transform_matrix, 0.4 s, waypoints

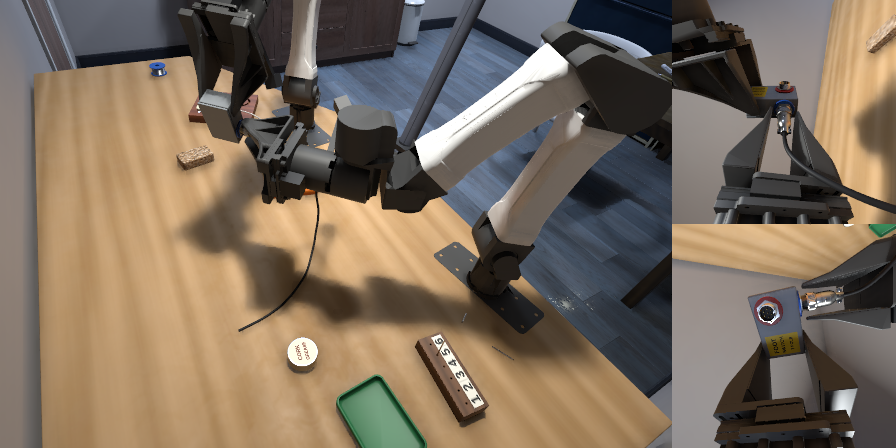R 369 -43 259, 71 52 -47, -59 81 1, 44. L 338 -14 221, 59 -81 -1, -9 -5 -99, 30. Camera 558 449 542, -47 -53 -70, -80 59 8
right matrix: -0.388 -0.588 0.710 0.369 -0.270 0.809 0.522 -0.043 -0.881 0.011 -0.473 0.259; gripper: 0.044
left matrix: -0.803 -0.090 0.589 0.338 -0.587 -0.049 -0.808 -0.014 0.101 -0.995 -0.014 0.221; gripper: 0.030

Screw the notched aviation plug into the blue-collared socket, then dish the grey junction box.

right matrix: -0.388 -0.589 0.709 0.369 -0.271 0.808 0.522 -0.043 -0.881 0.011 -0.473 0.259; gripper: 0.034
left matrix: -0.803 -0.094 0.589 0.338 -0.587 -0.047 -0.808 -0.014 0.103 -0.994 -0.017 0.221; gripper: 0.015
